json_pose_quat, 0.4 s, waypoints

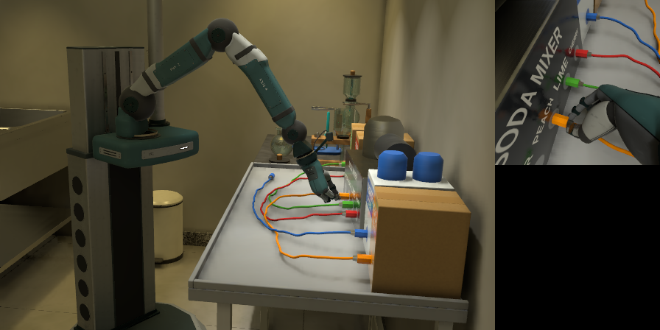R 581 339 53, 16 76 -62, 46 -62 -64, 0, tips 15 35 124, 24 55 125, 6 43 69. Base. Camera 1434 -1038 540, -64 73 -24, 75 67 2
{"arm": {"position": [0.581, 0.339, 0.053], "rotation": [0.397, -0.883, -0.182, -0.172], "gripper": 0.000, "thumb": [0.015, 0.035, 0.124], "index": [0.024, 0.055, 0.125], "middle": [0.006, 0.043, 0.069]}, "base": [0.000, 0.000, 0.000]}

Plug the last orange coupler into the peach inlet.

{"arm": {"position": [0.583, 0.346, 0.055], "rotation": [0.401, -0.877, -0.190, -0.185], "thumb": [0.016, 0.047, 0.119], "index": [0.018, 0.042, 0.120], "middle": [0.006, 0.044, 0.065]}, "base": [0.000, 0.000, 0.002]}
